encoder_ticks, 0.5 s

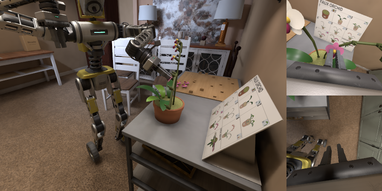R joints 149 73 -115 130 -64 100 26, 304 -279 1165, 14 0 -99, 49 -87 7, 19. L joints 91 2 -103 64 -139 87 101, 645 67 1031, 69 44 -57, 53 -85 -1, 10. Torso joints 450. Base. Camera 1018 -420 1244, -66 59 -46, 66 75 0
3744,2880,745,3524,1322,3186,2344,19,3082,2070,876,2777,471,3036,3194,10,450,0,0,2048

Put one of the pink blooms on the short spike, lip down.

3744,2880,745,3524,1322,3186,2344,19,3083,2070,876,2774,473,3036,3190,26,450,0,0,2048
